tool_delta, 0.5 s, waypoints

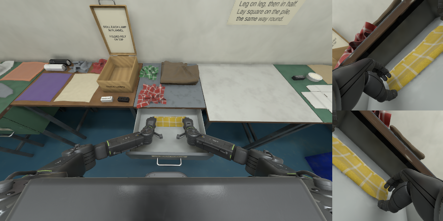R 130 723 362, -1 95 31, -3 -31 95, 31, tips 13 18 105, 17 61 106, 3 61 105, -10 61 102, -23 63 92. L -85 723 367, 2 95 31, -7 31 -95, 31, tips 13 -17 105, 18 -61 106, 3 -61 105, -11 -61 102, -23 -63 92. Base. Head 0 56. Camera 1389, 0 83 56, 100 0 0

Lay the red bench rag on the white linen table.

R503502435495500499499t500499500i500501500m500501500r500501500l500501500 L501497433505501500501t500500500i500500500m500501499r500500500l500501500 B500500500 E499500
